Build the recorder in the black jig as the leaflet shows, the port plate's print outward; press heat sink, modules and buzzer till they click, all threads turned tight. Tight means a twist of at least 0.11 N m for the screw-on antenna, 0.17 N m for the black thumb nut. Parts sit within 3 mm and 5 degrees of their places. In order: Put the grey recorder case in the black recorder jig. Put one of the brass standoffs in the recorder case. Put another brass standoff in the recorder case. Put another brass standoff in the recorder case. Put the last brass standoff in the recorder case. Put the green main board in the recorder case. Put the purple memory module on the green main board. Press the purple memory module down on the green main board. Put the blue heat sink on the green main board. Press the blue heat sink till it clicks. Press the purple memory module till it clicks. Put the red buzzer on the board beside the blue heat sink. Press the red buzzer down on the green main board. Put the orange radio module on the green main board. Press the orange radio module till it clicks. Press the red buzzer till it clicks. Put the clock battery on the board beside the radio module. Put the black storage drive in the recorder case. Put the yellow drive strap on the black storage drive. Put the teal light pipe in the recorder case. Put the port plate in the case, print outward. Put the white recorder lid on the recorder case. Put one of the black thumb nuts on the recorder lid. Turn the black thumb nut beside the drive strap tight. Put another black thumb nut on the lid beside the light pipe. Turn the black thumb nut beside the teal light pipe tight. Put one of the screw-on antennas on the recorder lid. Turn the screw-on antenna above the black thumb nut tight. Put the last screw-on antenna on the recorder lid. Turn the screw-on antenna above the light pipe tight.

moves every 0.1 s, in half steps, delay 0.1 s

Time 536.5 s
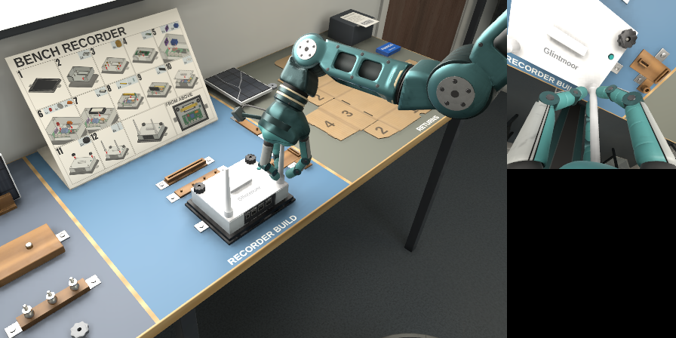C540 R515648426500600500566500575017t500483653i515509652m486508652e578580396

R498498500500382500500
R500500500500384500500
R500500500498384500500
R498498500498382500500
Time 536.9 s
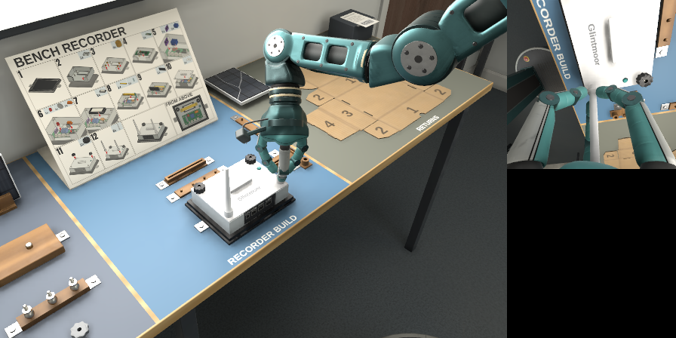C540 R515648426500600500489500599017t500483653i515509652m486508652e565571405

R498498498500382498500
R500500498500382498500
R500500498500382500500
R500498498498384500500
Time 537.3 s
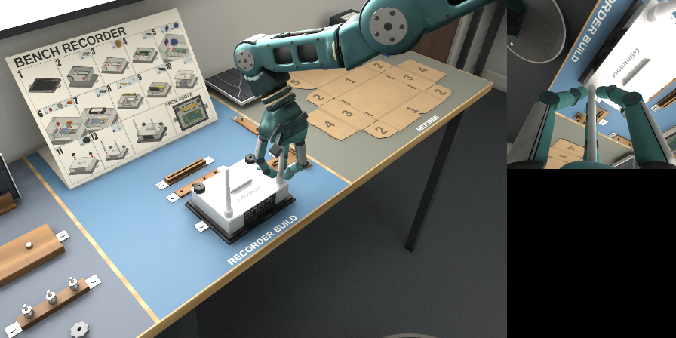C540 R514648426500600500419500559017t500483653i515509652m486508652e551560407

R502500498500382500500
R502500500500384500500
R502500498500382500500
R500500498500382500500
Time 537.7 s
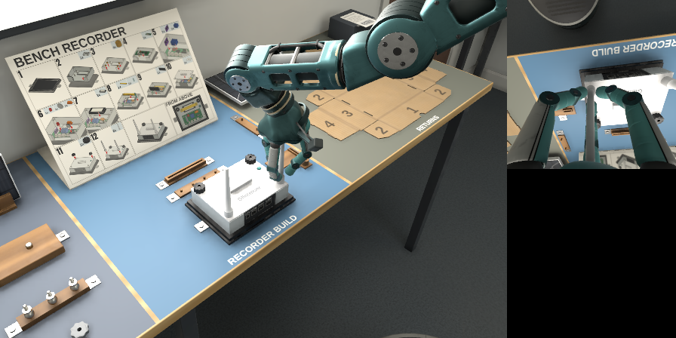C540 R514648426500600499402500481017t500483653i515509652m486508652e552565399

R502500498500384500500
R502500500500384500500
R502500500500382500500
R502502500500382502500
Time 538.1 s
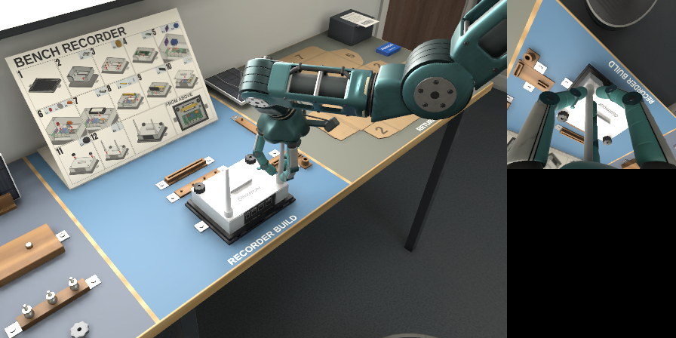C540 R514648426501600499448499415017t500483653i515508652m486508652e564575390

R502502500500382502500
R502500500500384502500
R502500500500386500500
R500500500500388500500
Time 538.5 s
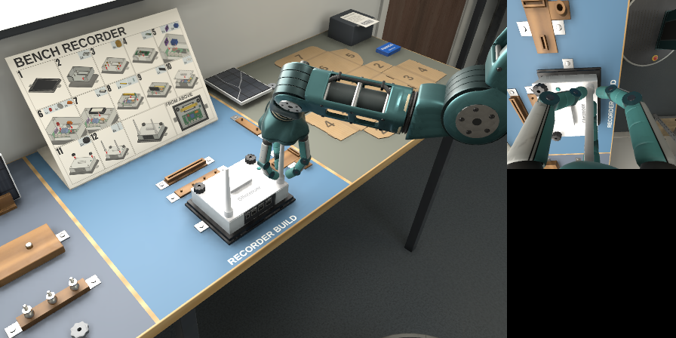C540 R515648425501600499528499404017t500483653i515508652m486508652e578583385

R500500502500408502500
R500500502500448504500
R500500502500482502500
hold
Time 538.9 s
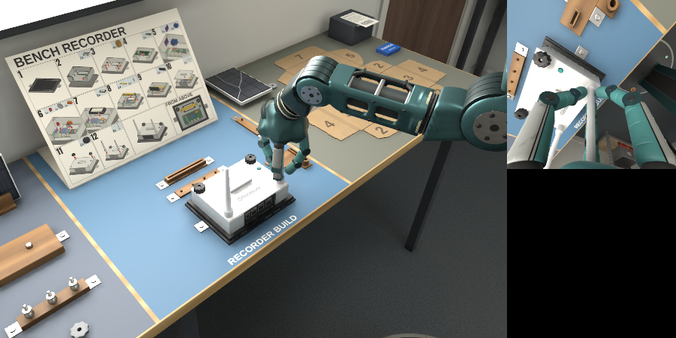C540 R514648426500600499572500431017t500483653i515508652m486508652e586585384

hold
Rt500505500i496498500m503498500
Rm504498500
Rt500505500i496497500
Rt500500499i495497500m504498500
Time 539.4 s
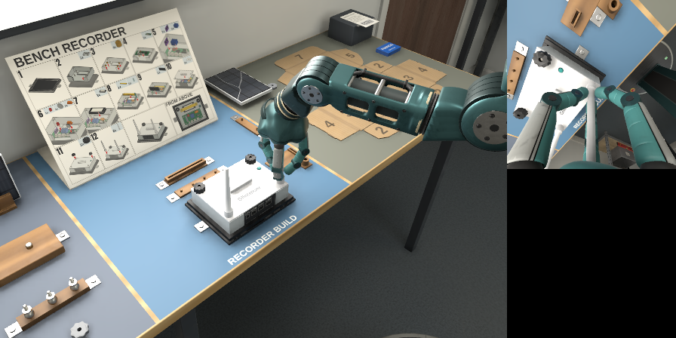C540 R514648426500600499572500431011t500486653i512507653m488507652e586585384

Ri500500499m504498500
Ri500500499m504498500
Rt500502499i497498498m501499499
Rt500506497i491495496m505497496
Rt500510496i487492494m509495494
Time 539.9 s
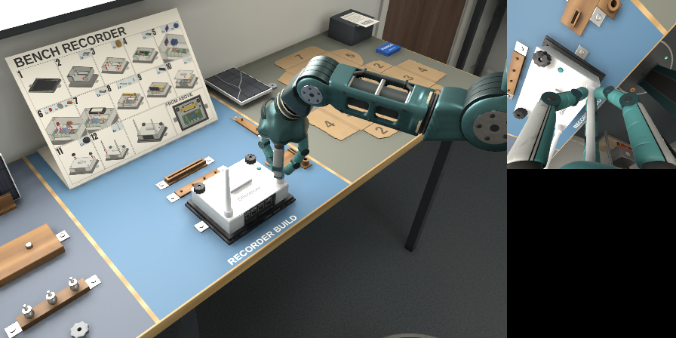C540 R514648426500600499572500431008t500485652i511506652m491505652e586585384

hold
R500500500500516500500i489493494m509495495
R500500498500554500500
R500500498500590498500
R500500500502608498500t500510495i489493493
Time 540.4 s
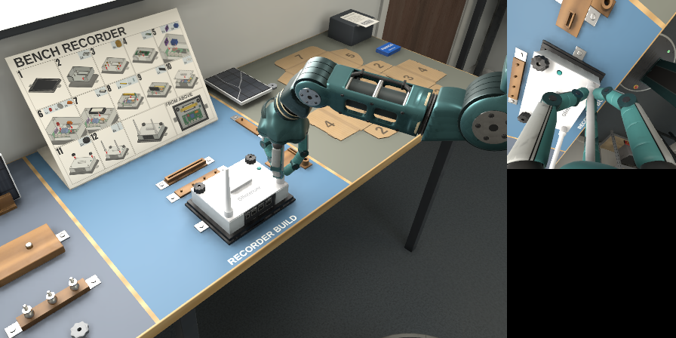C540 R515648426500600499561499421006t500486652i510506653m492505652e585584384

R500500500502616500500t500511494i487492492m511494493
R502500500502618500500t500512494i486491491m512493492
R502500498500618498500i486491491m513492492
R502500500500618498500t500512494i486491491
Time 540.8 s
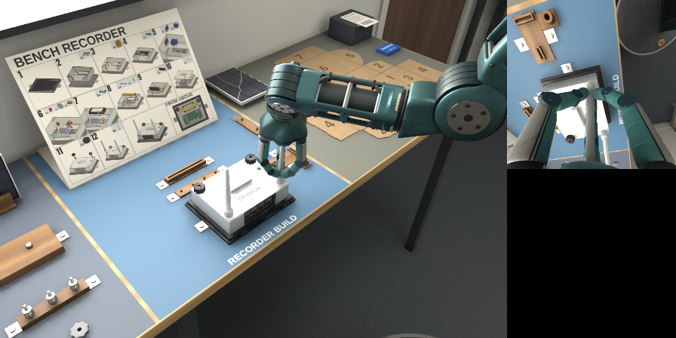C540 R514648426499600500487500401005t500487652i509505652m492505652e574581386

R502500500500618498500i486491491
R502500500500618498500
R504502498500618498500
R504502498500618500500
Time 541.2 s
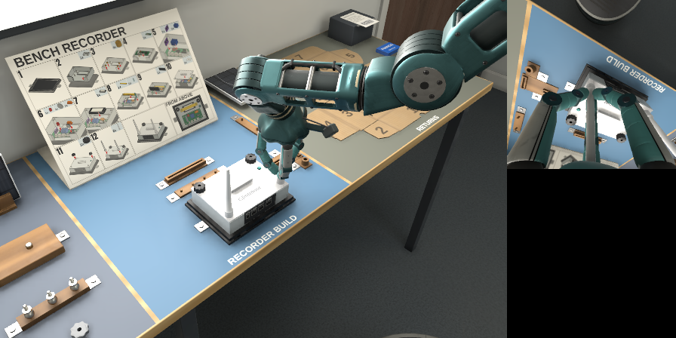C540 R514648426500600500418500443005t500487652i509505652m492505652e559571393

R504502498500616500500
R502502498500616500500
R502502496498618498500
R502502496498618500500i486491492m513492492
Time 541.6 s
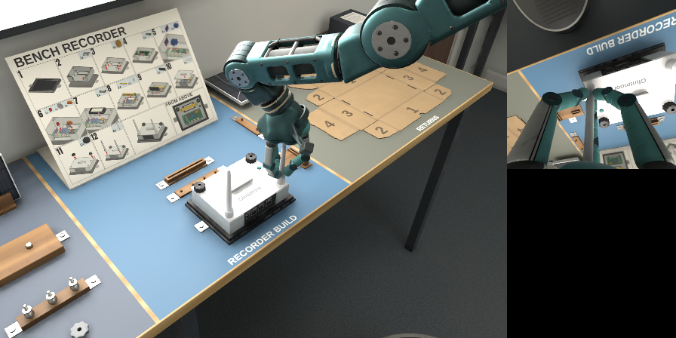C540 R514648426500600501402500521005t500487652i509505652m492505652e550561403

R502502496500618500500i486491492m513492492
R500502496500618502500i486491492m513491492
R499502494500618502500t500512494i486491491m513491491
R499502494500618502500i486490491m513491491
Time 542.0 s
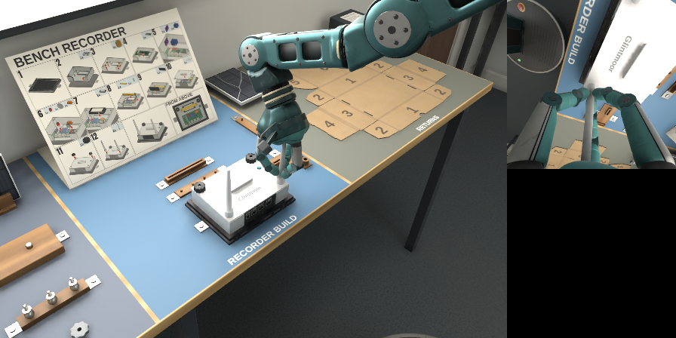C540 R515648426501600501450500587005t500487652i509505652m492505652e555563408

R499502494500618502500i486490491m513491491
R498502494500618502500i486490491m513491491
R498502494502618502500i486490491m513491491
R498502494502618502500i486490491m513491491
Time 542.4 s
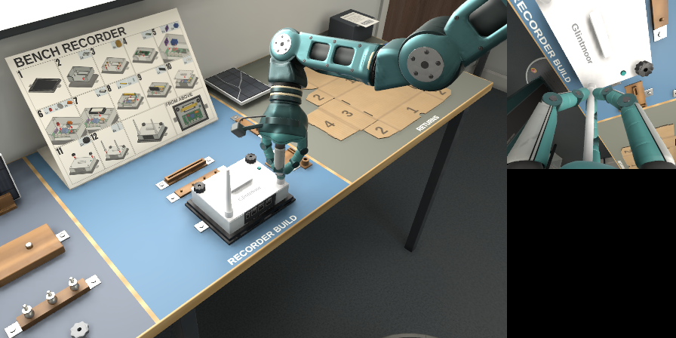C540 R515648426502600500530500595005t500487652i510506652m492505652e569574403

R498502494502618504500i486490491m513491491
R498502494502618504500i486490491m513492492
R498502494504616502500i486490491m513492492
R498502496502612502500i485490491m512492492
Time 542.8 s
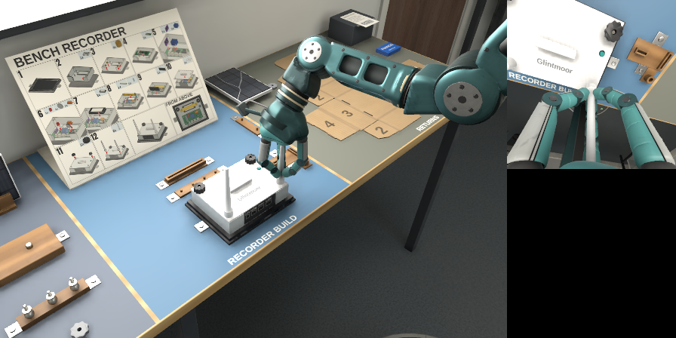C540 R515648426501600499590499543005t500487652i510506653m492504651e581582393

R498502496502604502500i485490491m512492492
R496500498502572502500i485490491m512492492
R498500498504532502500i486490491m512492492
Ri485490491m512492492
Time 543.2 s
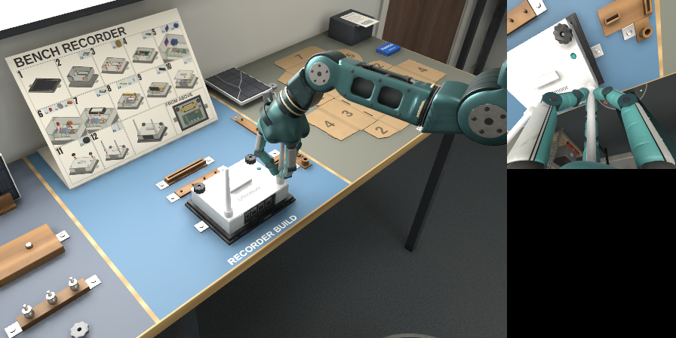C540 R515648426501600499597499476005t500487652i510506653m493504651e586585386

Ri486490491m512492492
Rt500510495i488491493m510493494
Rt500504498i495496497m504497497
Rt500499500i501500500m499500500
Rt500499500
Rt500499500i501501500m499501500
Rt500498500i501501500m498501500
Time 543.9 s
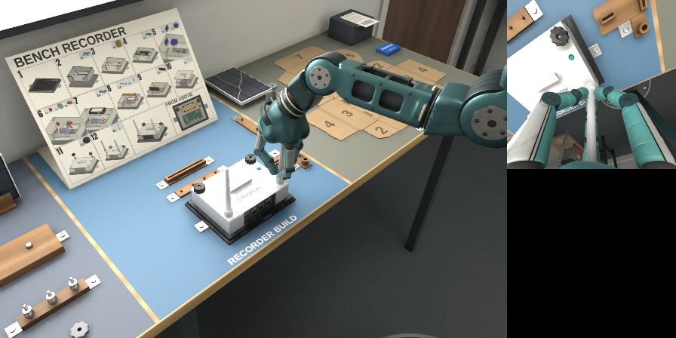C540 R515648426501600499596499473008t500486652i512507653m491505652e587585386

Rt500497500i502501500m497502500
Rt500498500i502501499m498501500
Rt500501500
Rt500501500m498501500
R498500502500498500500m497502500
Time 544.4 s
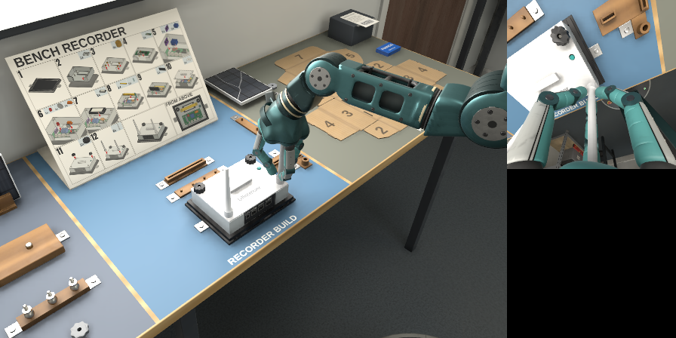C540 R515648426500600500596500473013t500484652i514508652m489506652e587585386

R500500500500468500500m497502501
R502500500500430500500t500499500
R502498502500402500500
R498498502498390500500
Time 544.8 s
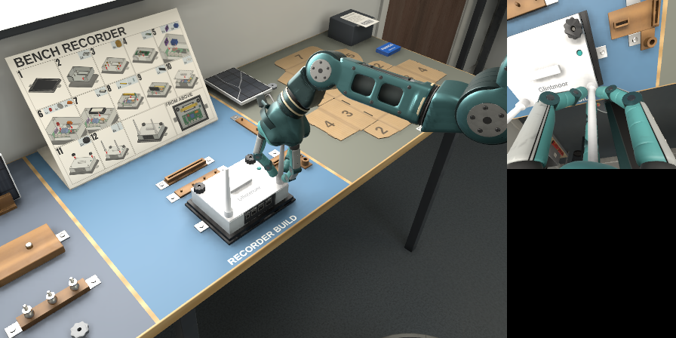C540 R515648425501600500600499504016t500483652i514508652m486508652e586584387

R496498502498384500500
R498500502498382500500
R498500502500382500500
R500500500498382500500
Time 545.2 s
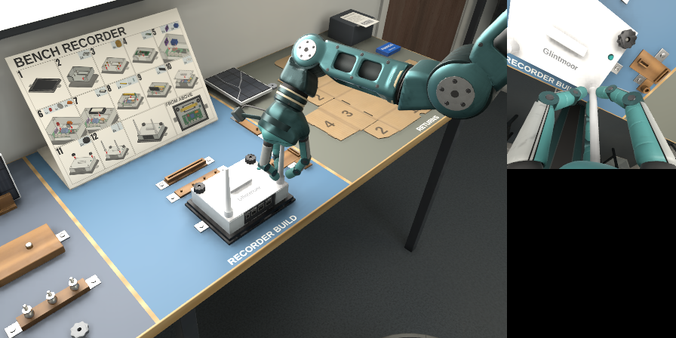C540 R515648426501600500566499575017t500483652i515508652m486508652e578580396

R498498500498382500500
R500498500498382500500
R500498500500382500500
R500500500500384498500
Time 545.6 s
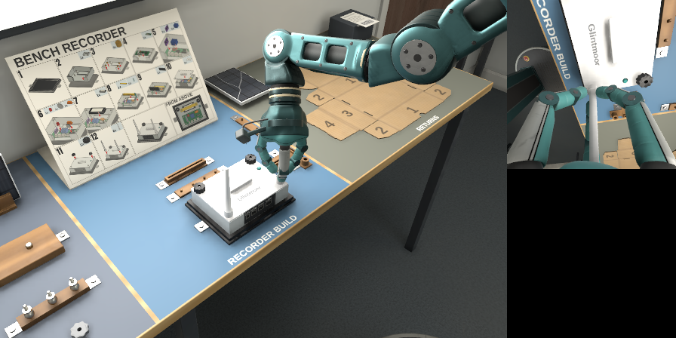C540 R515648426500600500488500599017t500483652i515508652m486508652e564571405

R498500500500384498500
R498498498498382500500
R500498496498382500500
R502500498500382500500
